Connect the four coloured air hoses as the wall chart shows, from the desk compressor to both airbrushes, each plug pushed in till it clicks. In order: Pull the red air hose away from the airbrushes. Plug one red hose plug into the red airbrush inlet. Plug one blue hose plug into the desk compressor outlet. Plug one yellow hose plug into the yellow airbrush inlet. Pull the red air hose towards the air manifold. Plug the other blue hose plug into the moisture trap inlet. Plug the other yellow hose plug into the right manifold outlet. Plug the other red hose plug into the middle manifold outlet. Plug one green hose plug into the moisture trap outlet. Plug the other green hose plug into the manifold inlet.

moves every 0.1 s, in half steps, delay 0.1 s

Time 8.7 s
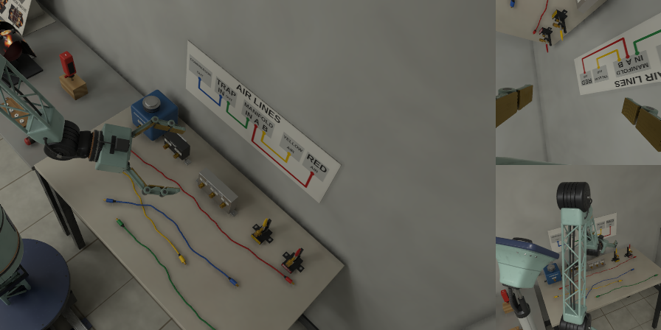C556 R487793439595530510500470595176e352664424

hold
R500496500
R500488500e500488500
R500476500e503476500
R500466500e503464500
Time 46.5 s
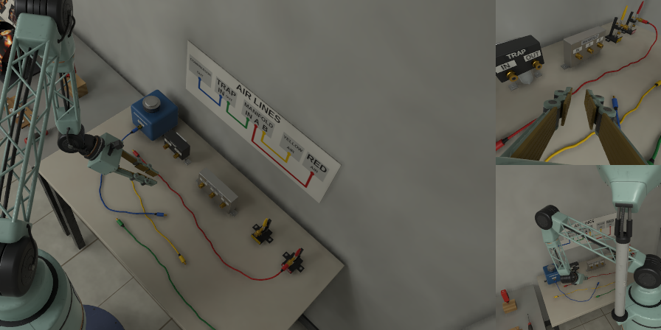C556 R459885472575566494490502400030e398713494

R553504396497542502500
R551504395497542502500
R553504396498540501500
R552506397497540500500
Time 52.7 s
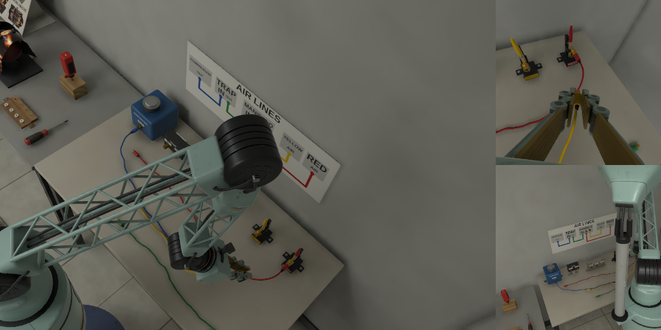C556 R546872387561577519530499405013e527695379

R509522585512464479500
R509524592510460486500
R508526590507458493500
R506528584504460499500
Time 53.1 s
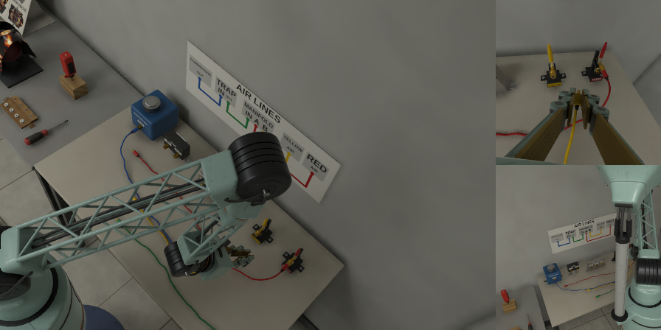C556 R548876404562568539554499416013e533707382

R506534570503464500500
R506536547502470503500
R506530525504480502500
R504518512
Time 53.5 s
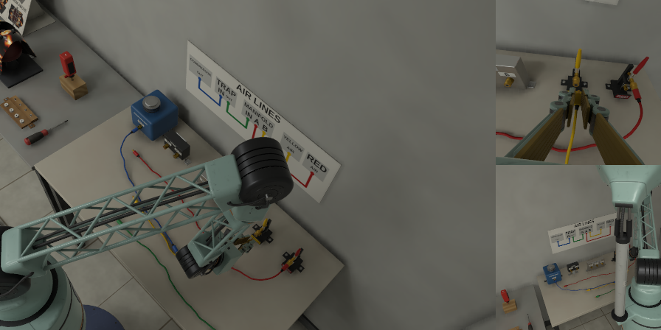C556 R550883417552567552571499430013e536712380

hold
hold
R506500505498498501500
R512500513497498502500
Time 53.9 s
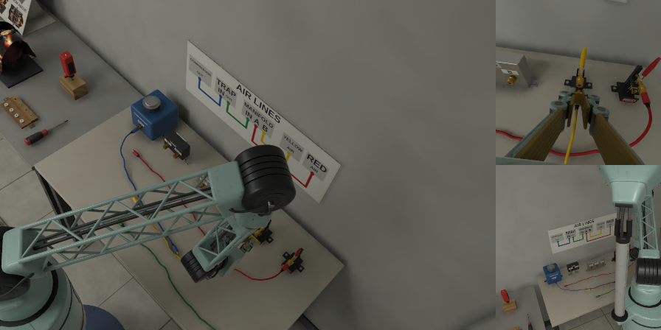C556 R550884418551567554573500432013e536713379

R513500515
R511500512
R511498512
R511498512502500499500
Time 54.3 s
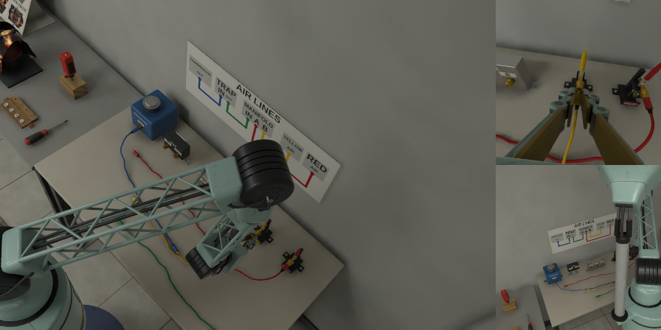C556 R553884421549568554574500432013e534711382

R512500513
R516500516503500498500
R517500517
R518500519502500496500
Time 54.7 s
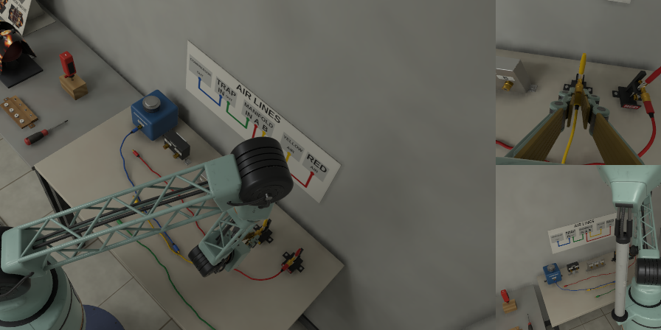C556 R554884422549569554573501432013e534710383

hold
hold
R506498505503500498500
R501498502502500499500
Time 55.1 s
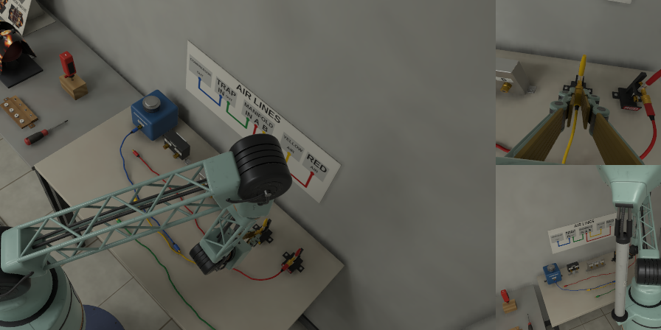C556 R555884423549569553573500432013e534710384

R499498498
R496498498500500500500
hold
R496498498
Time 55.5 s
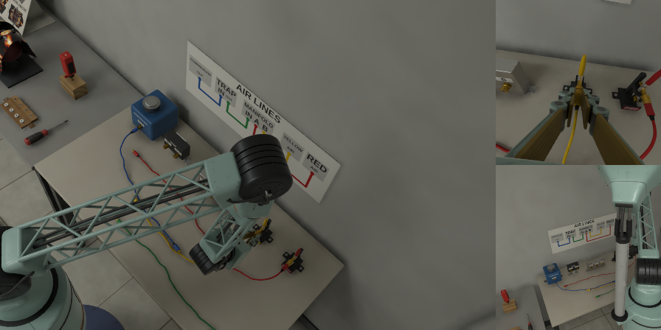C556 R555884423550569553573500432013e534710384

hold
hold
R496498498500500500513
hold
hold
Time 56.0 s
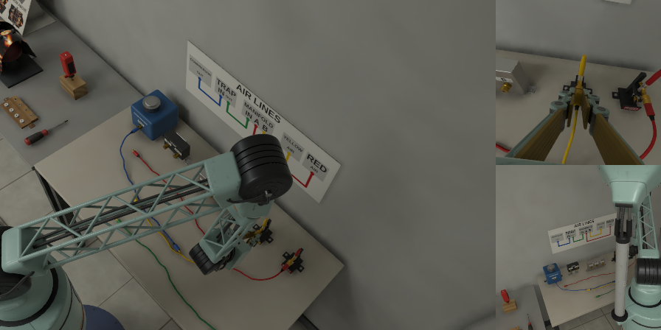C556 R555884423550568553573500432014e534710384

hold
R500500497
hold
R497490495500502500500
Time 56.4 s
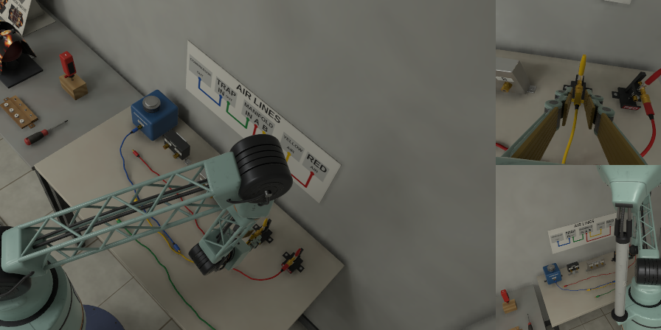C556 R555884422550569553573500432027e534710383

R490472490500506500500
R477462495500516500500
R459464507500526500500
R447478526500530500500
